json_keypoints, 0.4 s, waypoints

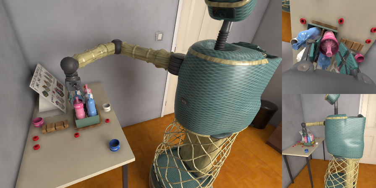R 698 -394 201, 0 0 -100, 99 -11 0, 55. Base. Camera 743 433 737, -44 -72 -54, -87 49 5
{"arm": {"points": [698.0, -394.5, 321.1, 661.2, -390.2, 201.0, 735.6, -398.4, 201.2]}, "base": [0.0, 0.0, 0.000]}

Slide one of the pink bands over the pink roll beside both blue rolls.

{"arm": {"points": [698.6, -394.7, 272.7, 665.2, -390.5, 152.5, 733.2, -398.1, 152.8]}, "base": [0.0, 0.0, -0.001]}
